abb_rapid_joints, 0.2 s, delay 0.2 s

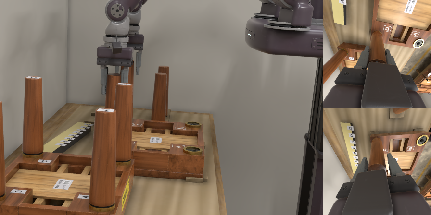R joints -19 53 23 61 0 43 102, 535 -23 1101, 0 0 -100, -99 -12 0, 58. L joints 10 52 23 67 0 39 -101, 535 272 1090, -1 0 -100, -100 1 1, 45. Torso joints 976. Base. Camera 329 1748 1391, 5 -97 -22, -100 -6 6
T_ROB_R: MoveAbsJ [-19.2,53.1,22.9,61.1,0.2,42.5,101.9], vmax, fine, tool0;
T_ROB_R: g_MoveTo 57.9;
T_ROB_L: MoveAbsJ [9.9,51.7,23.2,66.9,0.1,38.7,-100.8], vmax, fine, tool0;
T_ROB_L: g_MoveTo 44.7;
Set_torso [976.1];
Set_base [0.0,0.0,0.0];

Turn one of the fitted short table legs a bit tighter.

T_ROB_R: MoveAbsJ [-19.2,46.7,21.5,64.0,0.3,47.6,52.9], vmax, fine, tool0;
T_ROB_L: MoveAbsJ [9.9,51.6,23.3,66.8,0.2,38.4,-141.0], vmax, fine, tool0;
T_ROB_L: g_MoveTo 29.9;
Set_base [-0.1,-0.1,0.0];
